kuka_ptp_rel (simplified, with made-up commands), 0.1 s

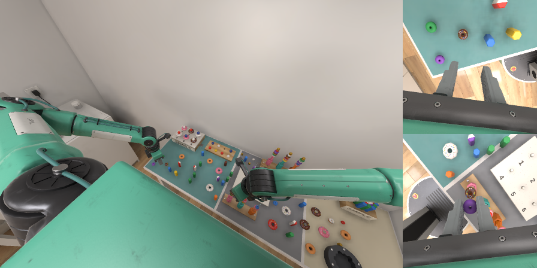R joints 85 21 -116 126 -124 61 52, 378 8 190, 12 23 -97, 89 -46 0, 20. L joints 64 85 -104 121 64 -57 16, 354 448 116, 1 0 -100, -47 -89 0, 36. Torso joints 800. Base. Camera 123 41 789, 58 33 -75, 49 -87 0

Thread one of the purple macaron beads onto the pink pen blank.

R: GRIP(13.9)
L: PTP_REL {A1 -1.46, A2 -0.17, A3 -0.56, A4 -3.54, A5 0.93, A6 3.04, A7 -2.92}
